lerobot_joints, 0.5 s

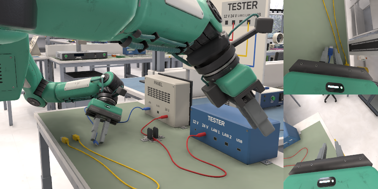R joints 66 92 -73 132 -127 64 65, 496 -464 206, 59 -16 -79, -26 -96 -1, 28. L joints 22 37 -46 118 -97 87 -31, 346 73 23, -41 -56 -72, -90 12 41, 18. Torso joints 708. Base. Camera 108 -863 368, 38 90 -21, 92 -39 0
{"right_j1.pos": 66.1, "right_j2.pos": 92.2, "right_j3.pos": -73.1, "right_j4.pos": 131.6, "right_j5.pos": -127.4, "right_j6.pos": 64.4, "right_j7.pos": 64.6, "right_grip.pos": 26, "left_j1.pos": 21.9, "left_j2.pos": 36.8, "left_j3.pos": -46.4, "left_j4.pos": 117.8, "left_j5.pos": -96.9, "left_j6.pos": 86.9, "left_j7.pos": -31.4, "left_grip.pos": 17, "t1.pos": 707.8, "forward.pos": 0.0, "left.pos": 0.0, "turn_left.pos": 0.0}

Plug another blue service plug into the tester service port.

{"right_j1.pos": 66.1, "right_j2.pos": 92.2, "right_j3.pos": -73.1, "right_j4.pos": 131.6, "right_j5.pos": -127.5, "right_j6.pos": 64.4, "right_j7.pos": 64.6, "right_grip.pos": 26, "left_j1.pos": 14.7, "left_j2.pos": 41.8, "left_j3.pos": -45.4, "left_j4.pos": 128.5, "left_j5.pos": -113.7, "left_j6.pos": 75.5, "left_j7.pos": -38.5, "left_grip.pos": 16, "t1.pos": 708.1, "forward.pos": 0.1, "left.pos": 0.0, "turn_left.pos": 0.0}
